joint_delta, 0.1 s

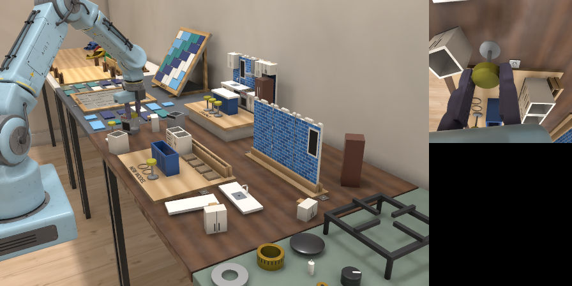R joints -48 44 -15 90 -1 56 87, 500 358 118, 0 0 -100, 96 28 0, 29. Torso joints 583. Base. Camera 88 -997 568, 44 82 -38, 88 -48 -2

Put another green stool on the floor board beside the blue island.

R563423551604456455313494 B500500500
